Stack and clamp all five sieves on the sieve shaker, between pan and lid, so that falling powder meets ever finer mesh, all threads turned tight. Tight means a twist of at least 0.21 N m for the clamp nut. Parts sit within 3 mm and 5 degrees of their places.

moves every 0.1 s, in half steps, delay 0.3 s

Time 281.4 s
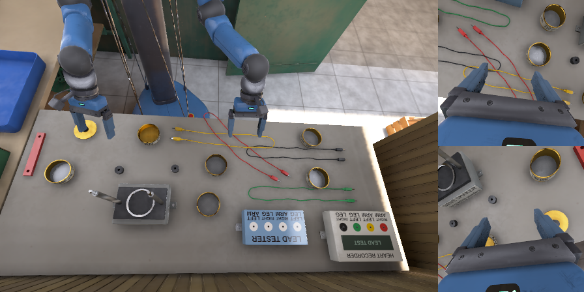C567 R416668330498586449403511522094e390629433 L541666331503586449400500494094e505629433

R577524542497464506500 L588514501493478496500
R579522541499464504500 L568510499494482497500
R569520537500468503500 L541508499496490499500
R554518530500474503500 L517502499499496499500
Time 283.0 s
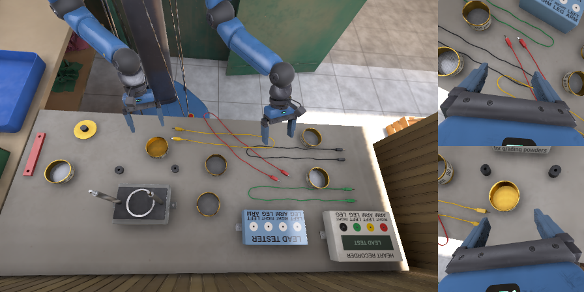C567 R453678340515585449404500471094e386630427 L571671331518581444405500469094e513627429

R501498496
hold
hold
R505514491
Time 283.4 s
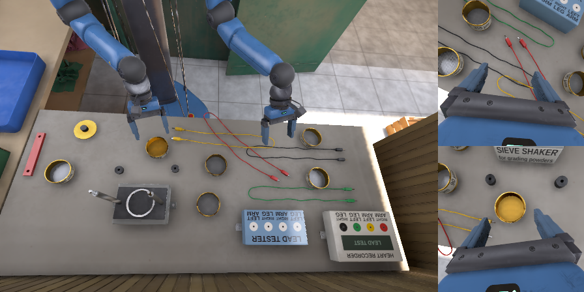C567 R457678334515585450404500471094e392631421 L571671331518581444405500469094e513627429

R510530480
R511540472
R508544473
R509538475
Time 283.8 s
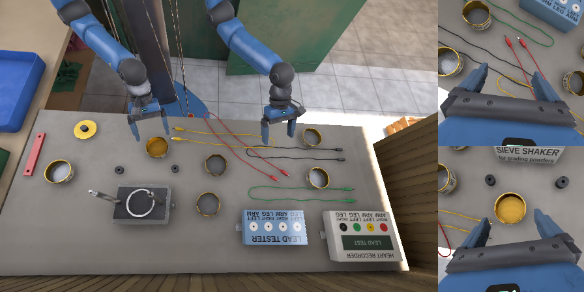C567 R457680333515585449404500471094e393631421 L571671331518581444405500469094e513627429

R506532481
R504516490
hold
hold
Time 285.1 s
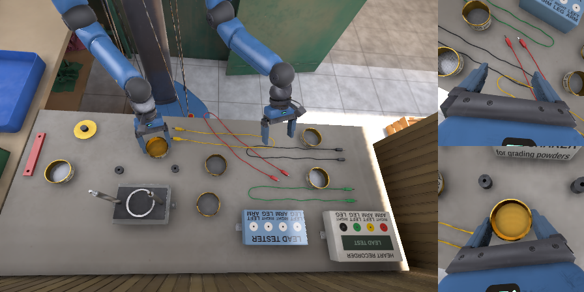C567 R460691326516585450405500470081e398631415 L571671331518581444405500469094e513627429

hold
hold
R500498500
hold
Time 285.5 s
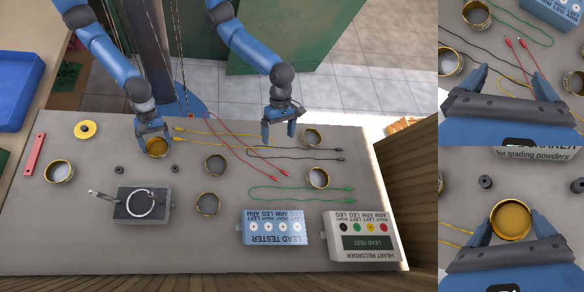C567 R460691326516585449405500470081e398631415 L571671331518581444405500469094e513627429

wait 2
R500474500
R498446493500502500500
R496430472500508500500
R492426449500514500500
R489440426500518500500
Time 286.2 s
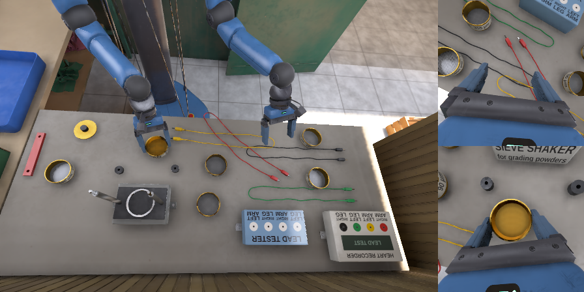C567 R460687326516585449404501470081e398631415 L571671331518581444405500469094e513627429

R485458409500522500500
R485468403499526501500
R485470406499524501500
R489474423500520500500
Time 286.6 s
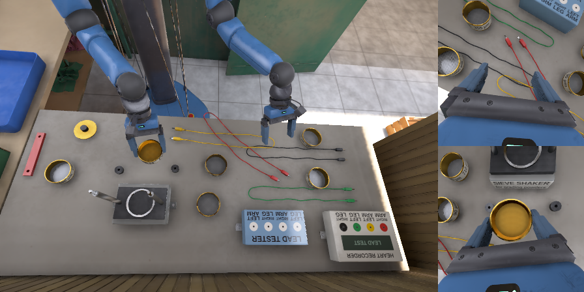C567 R457673313511585448402501481081e402630409 L571671331518581444405500469094e513627429

R490480445500516500500
R494488473
R498494493
hold
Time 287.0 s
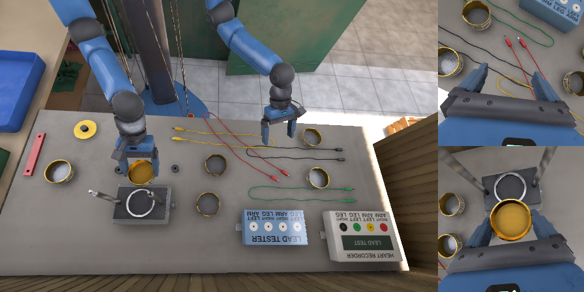C567 R454667294501585447400500498081e411626394 L571671331518581444405500469094e513627429

hold
hold
hold
R500506479
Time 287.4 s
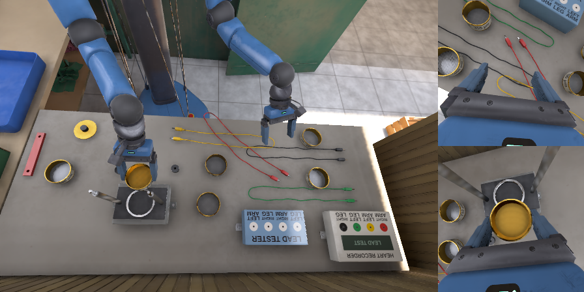C567 R454666292500585447400500500081e412625390 L571671331518581444405500469094e513627429

R499512456
R500514441
R499516438 L500500500
R500520446
R499524459
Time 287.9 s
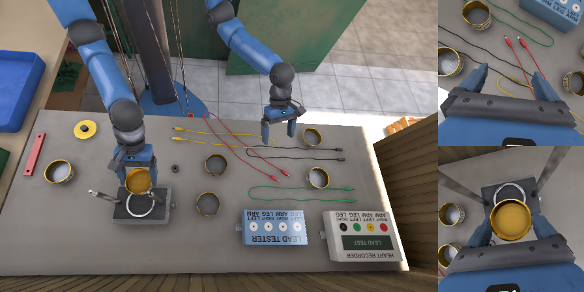C567 R454668287500585447400500500081e414623387 L571671331518581444405500469094e513627429

R499522477
R501518493
R500510500
R501502501
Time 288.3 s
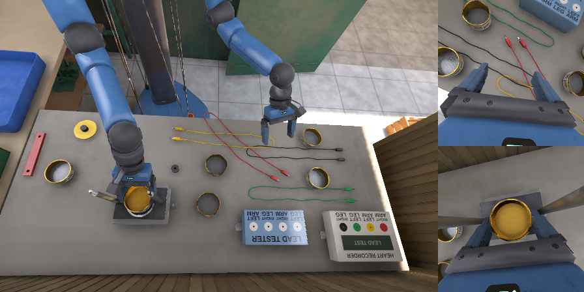C567 R454673275500585447400500500081e417618377 L571671331518581444405500469094e513627429

hold
hold
R499502501500500500510
R499502501500500500506
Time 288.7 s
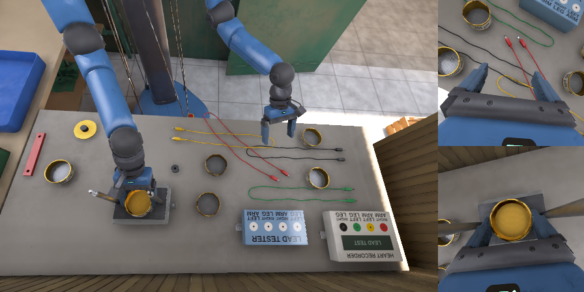C567 R454675274500585447400500500081e417617375 L571671331518581444405500469094e513627429

hold
hold
hold
hold
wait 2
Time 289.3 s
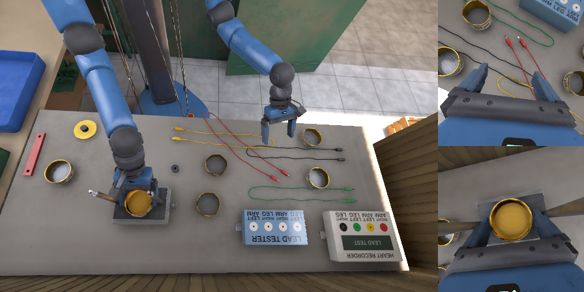C567 R454676274500585447400500500089e417617376 L571671331518581444405500469094e513627429

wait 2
R500490524
R500482551
R503476572
R509474580500498500507
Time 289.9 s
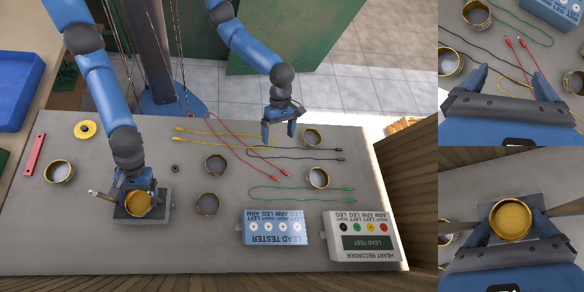C567 R454675274500585447400500500087e417617376 L571671331518581444405500469094e513627429

R534486573497488500500
R561500558497478500500
R582508546497470500500
R593512540496466499500
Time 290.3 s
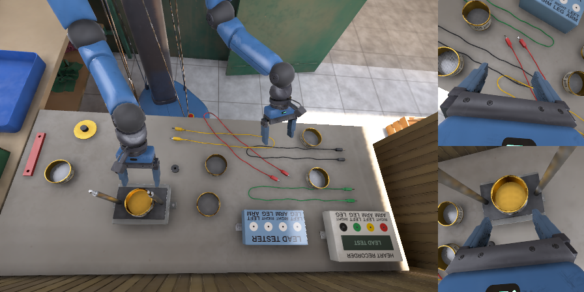C567 R456670290501585447400500498089e413624388 L571671331518581444405500469094e513627429

R597516539494466497500
R597514539494466497500
R596512540496464499500
R596512540497464497500
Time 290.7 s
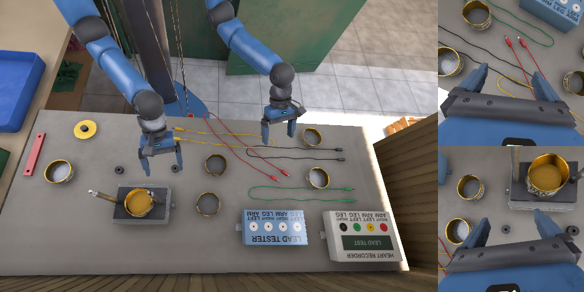C567 R474673300514583446403500475094e415625394 L571671331518581444405500469094e513627429

R594514539496464496500
R591514539496466496500
R577510531497472497500
R557506524499480499500
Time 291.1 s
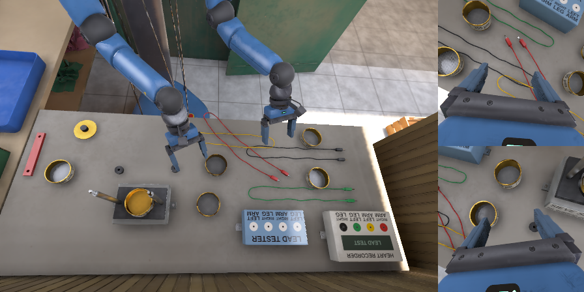C567 R496676309529581449413500450094e420624394 L571671331518581444405500469094e513627429

R531502514500488497500
hold
hold
hold
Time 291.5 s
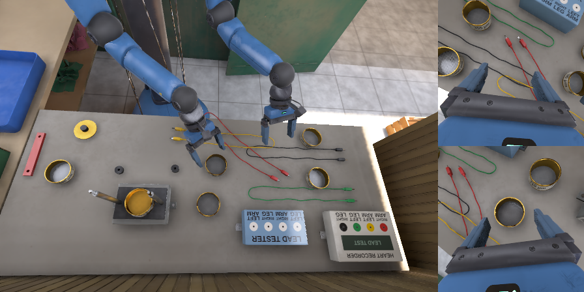C567 R511678315540579453424500435094e426621393 L571671331518581444405500469094e513627429

R505516494
R512532487
R517538481
R517540481
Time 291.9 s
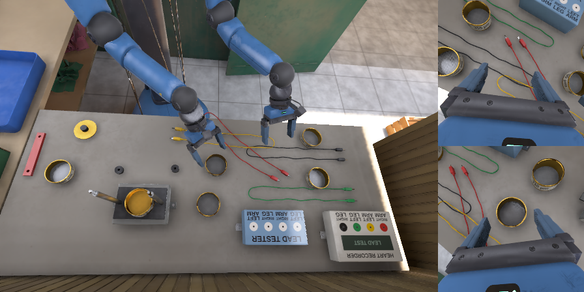C567 R511678315541579454425501434094e426621393 L571671331518581444405500469094e513627429

R515538484
R512530487
R507516493
hold
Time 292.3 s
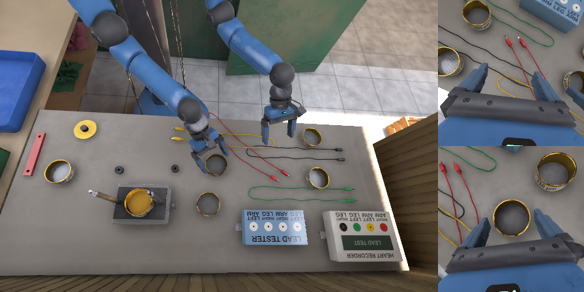C567 R515687311541579454425501434094e432617388 L571671331518581444405500469094e513627429

hold
R499498501500500500460
R499500501500500500460
R500500500500500500460
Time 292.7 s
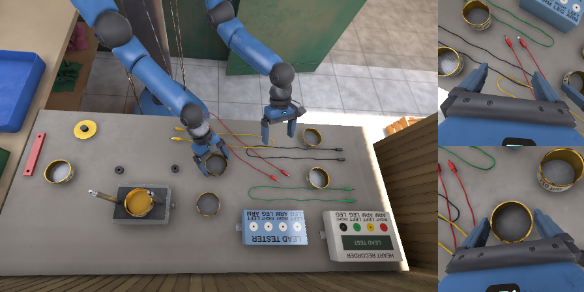C567 R516690310541579454425501434094e436614384 L571671331518581444405500469094e513627429

R500500500
hold
hold
R500500500500500500460
R500500500500500500490
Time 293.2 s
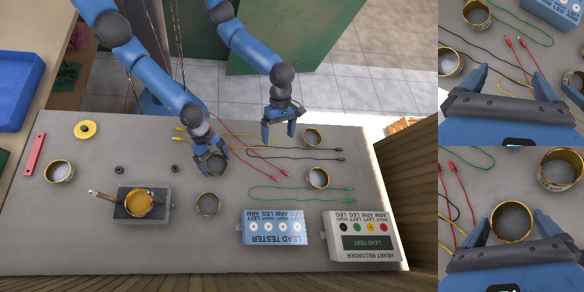C567 R516691310541579454425501434093e436614384 L571671331518581444405500469094e513627429

R500500500500500500490
R500500500500500500490
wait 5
R497470500
R490442496500504500500
R467426489500512500500
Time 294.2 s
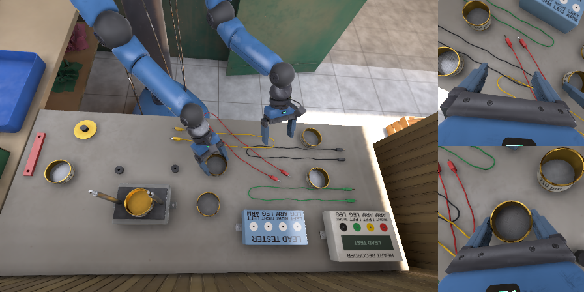C567 R516691310541579454425501434081e436614384 L571671331518581444405500469094e513627429

R439426481499520501500
R415442472499528501500
R400462467499534499500
R395472465499536499500
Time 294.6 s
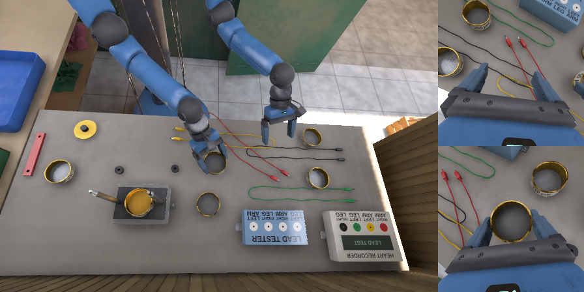C567 R513680309539579452422501437081e431618388 L571671331518581444405500469094e514627429

R392472465500536500500
R392472465500536500500
R393472466499536501500
R390472466500536503500
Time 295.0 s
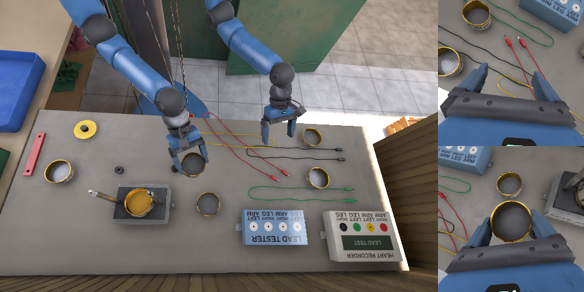C567 R492670302527579444409501457081e421623392 L571671331518581444405500469094e513627429

R395472468500536500500
R412478472500530500500
R435482480499522501500
R464490489499512501500
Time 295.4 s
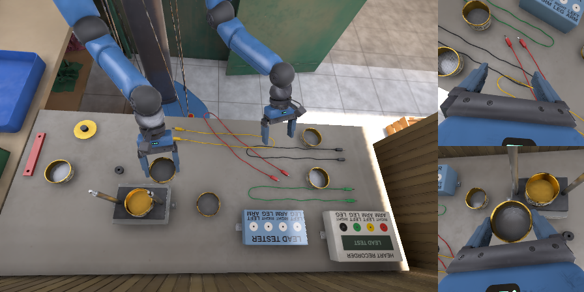C567 R468664295511579439401500483081e414625394 L571671331518581444405500469094e513627429

R490496496500504500500
hold
hold
R500506479
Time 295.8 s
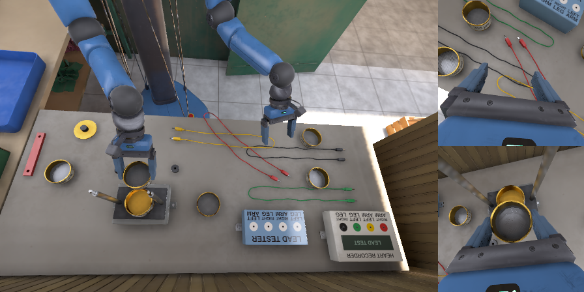C567 R454660291500579438400500500081e411626394 L571671331518581444405500469094e513627429

R499512456
R500514443
R501518439
R501522445
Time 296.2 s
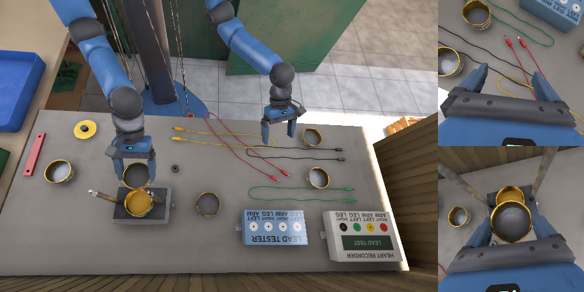C567 R454661289500579438400500500081e412625392 L571671331518581444405500469094e513627429

R502522459
R500522479
R498520493
R499510501
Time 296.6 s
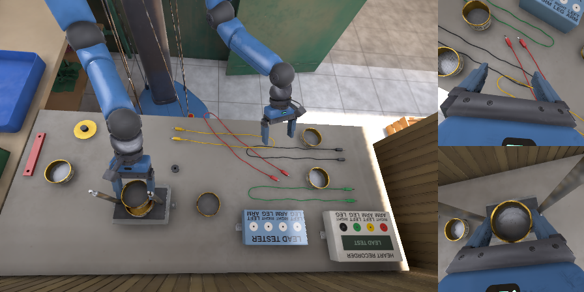C567 R454665276500579439400500500081e415621382 L571671331518581444405500469094e513627429

hold
hold
hold
R500502500501500501510
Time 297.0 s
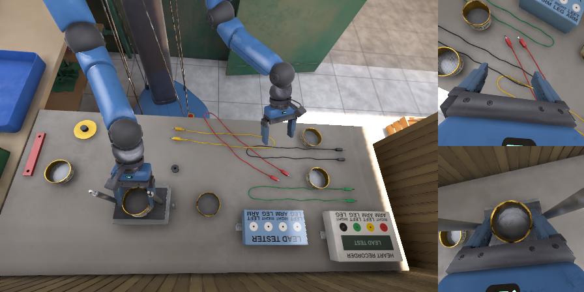C567 R454669273500579438400500500081e416619380 L571671331518581444405500469094e513627429

R500502500501500501506
hold
R500504500500500500500
hold
hold
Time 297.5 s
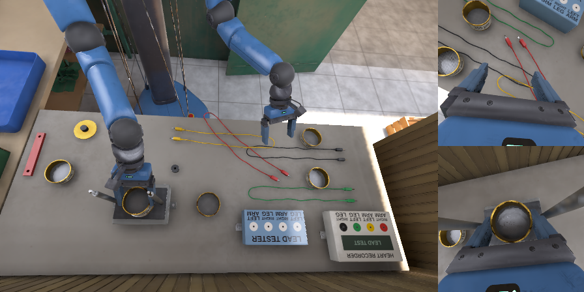C567 R454669273500579438400500500081e416619379 L571671331518581444405500469094e513627429

R500498500
hold
hold
hold
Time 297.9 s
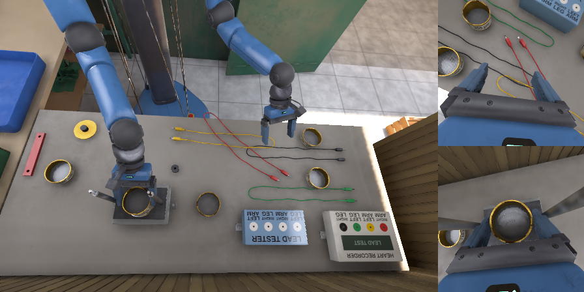C567 R454669273500579438400500500087e416619380 L571671331518581444405500469094e513627429

R499490526
R499482552
R497476572
R490476580500502500507
R464488567503504500500
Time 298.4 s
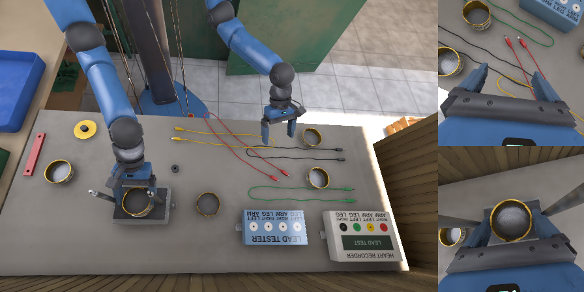C567 R454668275500579438400500500087e415620382 L571671331518581444405500469094e513627429

R436502547503506500500
R411516530503510500500
R399522523504510501500
R396522520506510500500
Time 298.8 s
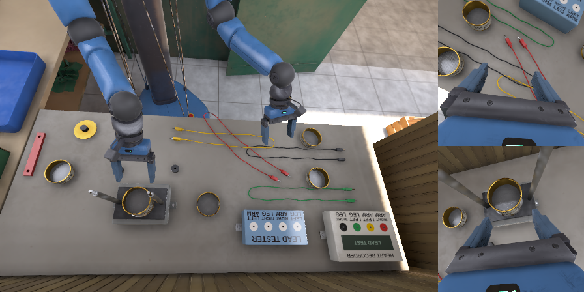C567 R450664291499579439400500502087e410626395 L571671332518581444405500469094e513627429

R396522523506512500500
R396522523504512501500
R396522523503510500500
R398520521503510500500
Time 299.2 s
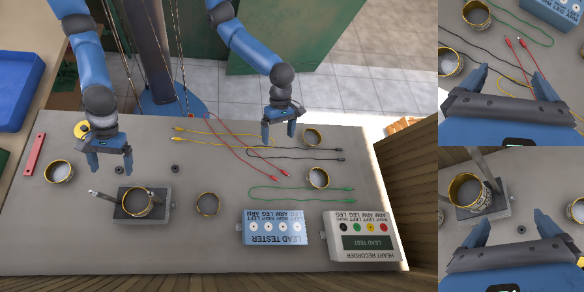C567 R429668297495581442400500509094e401630405 L571671331518581444405500469094e513627429

R396522523504512501500
R396522523504512501500
R401520521503510500500
R417518517503508500500
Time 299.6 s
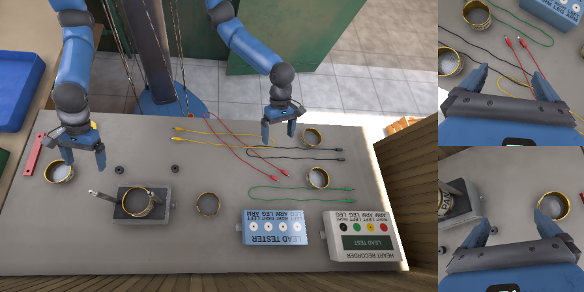C567 R406673302491583445401501517094e396631413 L571671331518581444405500469094e513627429

R440512513503506500500
R466506508501504501500
hold
hold
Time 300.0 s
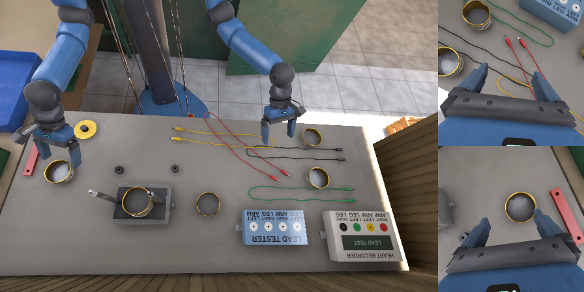C567 R385678307488584448403501524094e395631417 L571671331518581444405500469094e513627429

hold
R498514493
R495530482
R493540475
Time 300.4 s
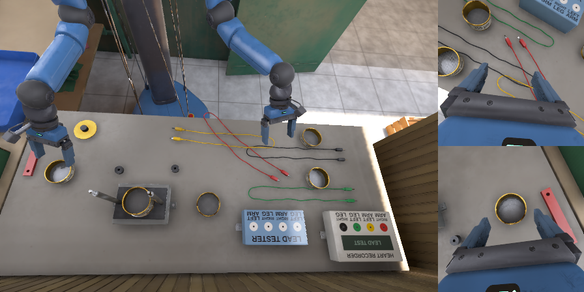C567 R381679308486585449403500526094e395631418 L571671331518581444405500469094e513627429

R493542475
R495538479
R495528482
R498516490
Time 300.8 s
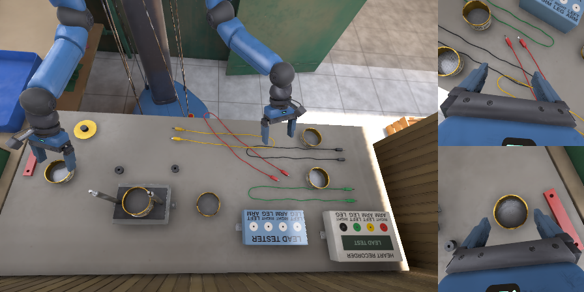C567 R380684304486585449403500526094e395631414 L571671331518581444405500469094e513627429

hold
hold
R500498503501500499460
R499500501501500499460
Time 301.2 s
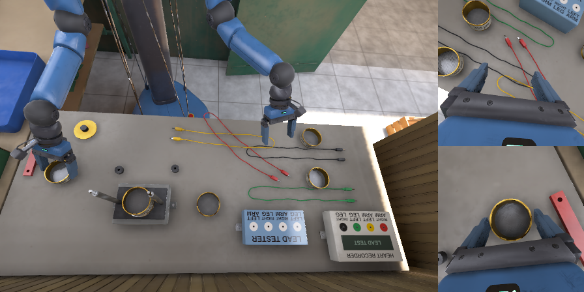C567 R379691300486585449403500526094e394630410 L571671331518581444405500469094e513627429

R499502499500500500460
R500502500500500500460
R501500501500500500490
R500500500500500500490
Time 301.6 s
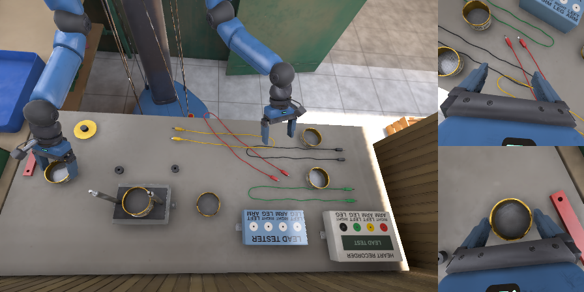C567 R379691301487585449403500526090e394630410 L571671331518581444405500469094e513627429

R500500500500500500490
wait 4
R501474501
R506448500
R522428496500498500500
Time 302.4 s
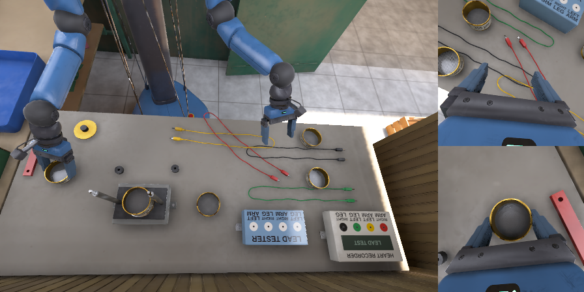C567 R379691301487585449403500526081e394630410 L571671331518581444405500469094e513627429

R542420495500496500500
R563428492500494500500
R580444488500492500500
R589452488500492500500
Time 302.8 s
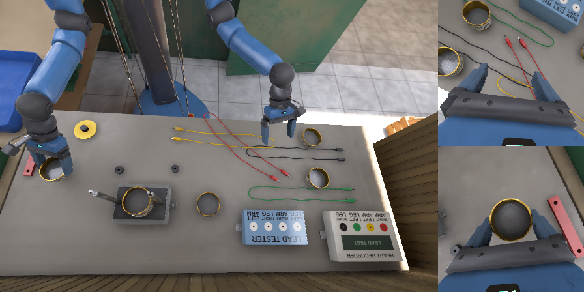C567 R383679300487585449403500525081e394630410 L571671331518581444405500469094e513627429

R590456489500490500500
R593462489500490500500
R596466489500490500500
R596470489500490497500
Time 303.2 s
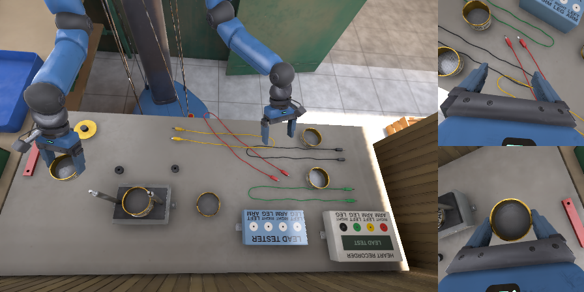C567 R400667298490585448402500519081e396630407 L571671331518581444405500469094e513627429

R596474489500490497500
R599478489500490500500
R600480487500490500500
R599482489500490500500
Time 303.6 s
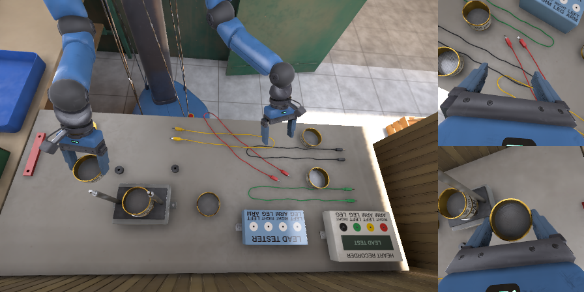C567 R421660295494585448401500512081e400629401 L571671331518581444405500469094e513627429

R594486491500490500500
R577488491500492500500
R558492493500494497500
R530496497
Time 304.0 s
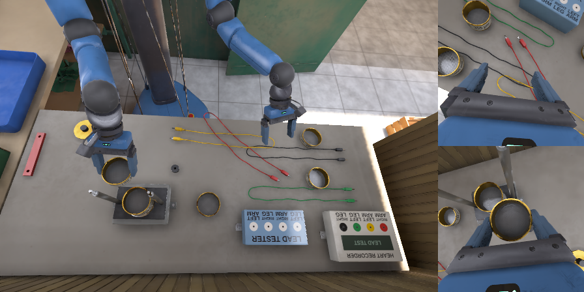C567 R444656293497585447400499504081e408626393 L571671331518581444405500469094e513627429

R508498500
hold
R499498501
R499500499
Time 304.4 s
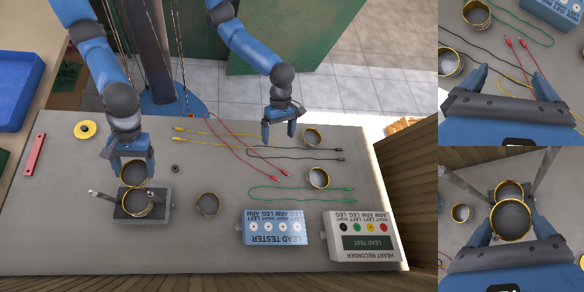C567 R454655291500585447400500501081e413624388 L571671331518581444405500469094e513627429

R500504479
R500510457
R498514445
R498518439
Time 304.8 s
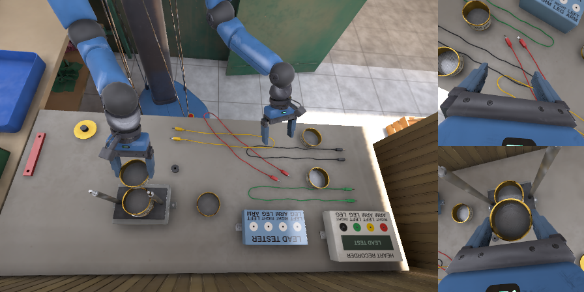C567 R454655291500585447400500501081e413624388 L571671331518581444405500469094e513627429

R500520446
R499522459
R499522477
R500520494
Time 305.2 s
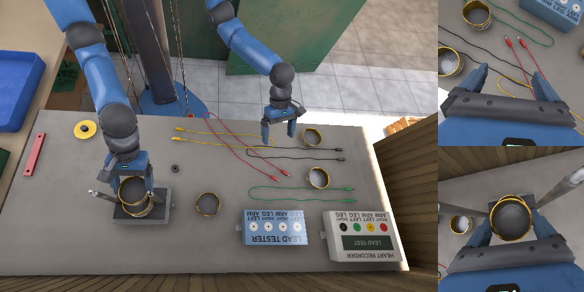C567 R454659278500585448400500501081e416620380 L571671331518581444405500469094e513627429

hold
R500502503
hold
hold
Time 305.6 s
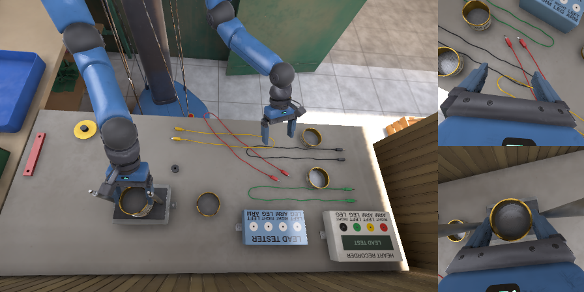C567 R454663274500585447400500501081e417617376 L571671331518581444405500469094e513627429

R500502500500500500510
R500502500500500500506
hold
hold
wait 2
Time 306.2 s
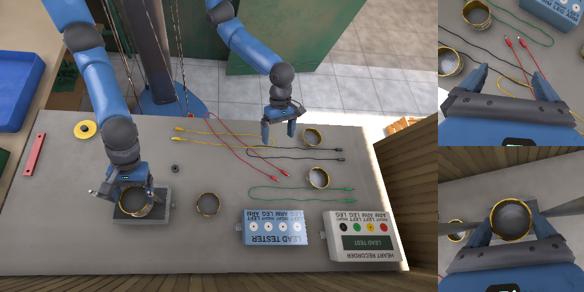C567 R454663274500585447400500501083e417617376 L571671331518581444405500469094e513627429

hold
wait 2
R500492524 L500496497499522499500
R498484550 L501492493499546499500
R500476569 L501488493500564500500
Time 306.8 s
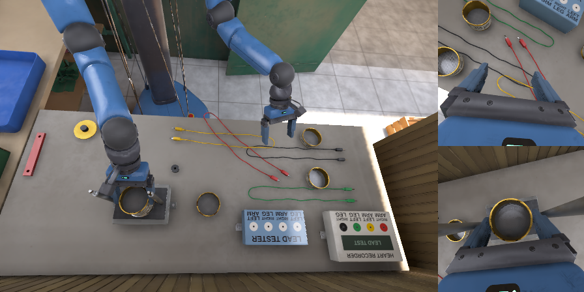C567 R454663274500585447400500501087e417617376 L571671331518581444405500469094e513627429

R494470578499500501507 L503484494500578500500
R471470571499502501500 L504484496507582498500
R446468557500506500500 L504488498519580493500
R426468544497508500500 L506490503530574484500
